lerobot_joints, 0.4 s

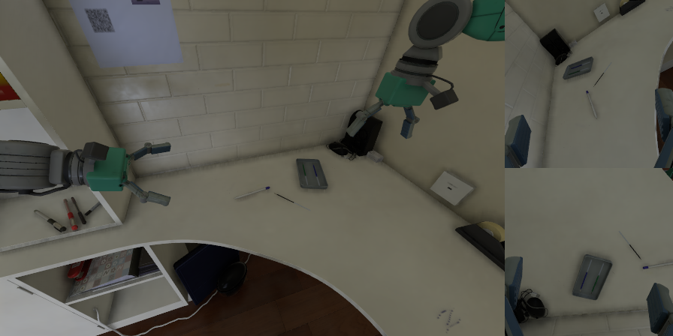R joints 151 52 34 106 -57 -78 43, 460 -392 276, 3 5 -100, 17 98 6, 116. L joints 127 44 38 118 39 -24 34, 473 97 232, 15 -93 -35, -94 -3 -34, 116. Torso joints 203. Base. Camera 127 -17 499, 76 -16 -63, -20 -98 0
{"right_j1.pos": 151.5, "right_j2.pos": 52.1, "right_j3.pos": 33.8, "right_j4.pos": 105.7, "right_j5.pos": -56.9, "right_j6.pos": -77.8, "right_j7.pos": 42.9, "right_grip.pos": 100, "left_j1.pos": 126.9, "left_j2.pos": 43.5, "left_j3.pos": 38.1, "left_j4.pos": 117.5, "left_j5.pos": 39.2, "left_j6.pos": -23.7, "left_j7.pos": 33.7, "left_grip.pos": 100, "t1.pos": 203.3, "forward.pos": 0.0, "left.pos": 0.0, "turn_left.pos": 0.0}

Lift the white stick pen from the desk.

{"right_j1.pos": 149.7, "right_j2.pos": 50.9, "right_j3.pos": 33.1, "right_j4.pos": 108.6, "right_j5.pos": -56.4, "right_j6.pos": -69.0, "right_j7.pos": 59.0, "right_grip.pos": 100, "left_j1.pos": 122.8, "left_j2.pos": 36.3, "left_j3.pos": 42.6, "left_j4.pos": 113.7, "left_j5.pos": 34.4, "left_j6.pos": -16.6, "left_j7.pos": 45.7, "left_grip.pos": 100, "t1.pos": 203.6, "forward.pos": 0.0, "left.pos": -0.2, "turn_left.pos": 0.0}
